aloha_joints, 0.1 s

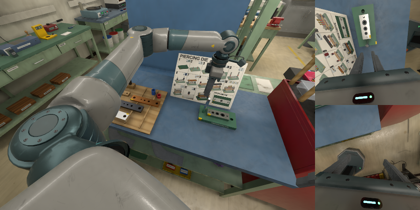R joints 67 54 -49 134 -85 115 -104, 439 -284 232, 0 0 -100, 0 -100 0, 128. L joints 92 33 -90 90 -89 90 -11, 665 182 191, 0 0 -100, -92 -38 0, 31. Torso joints 740. Base. Head 42 48. Camera 114 51 643, 49 45 -75, 67 -74 0
[1.603, 0.580, -1.575, 1.567, -1.549, 1.579, -0.190, 0.24, 1.165, 0.934, -0.850, 2.332, -1.480, 2.012, -1.811, 1.00, 0.740, 0.000, 0.000, 0.000, 0.734, 0.844]

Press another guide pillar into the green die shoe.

[1.634, 0.725, -1.583, 1.649, -1.523, 1.595, -0.252, 0.23, 1.171, 0.933, -0.849, 2.331, -1.474, 2.016, -1.808, 1.00, 0.737, 0.000, 0.000, 0.000, 0.734, 0.844]
